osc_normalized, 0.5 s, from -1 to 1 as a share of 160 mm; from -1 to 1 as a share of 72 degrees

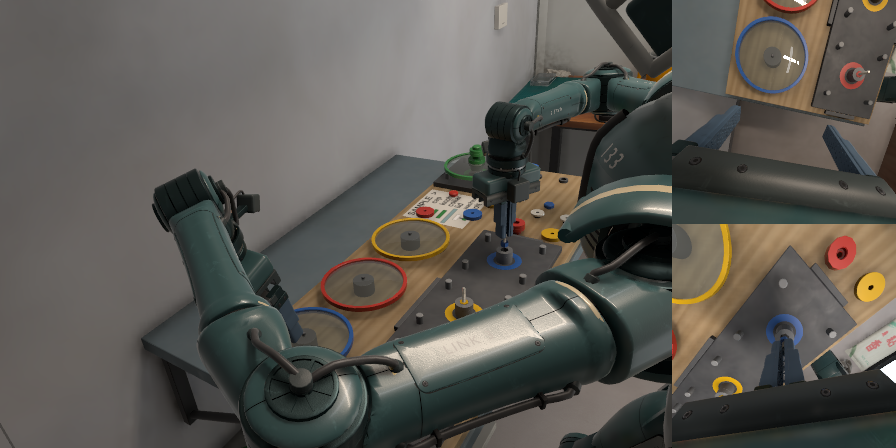R 329 -187 949, 0 0 -100, -55 -83 0, 4. L 482 296 1031, 0 -28 -96, -100 0 0, 110. Base. Camera 17 674 1478, 56 -68 -48, -81 -58 -12

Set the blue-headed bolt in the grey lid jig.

[-0.001, 0.001, -0.098, 0.000, 0.000, 0.007, 1.00, 0.000, 0.000, 0.000, 0.000, 0.000, 0.000, -1.00, 0.000, 0.000, 0.000]
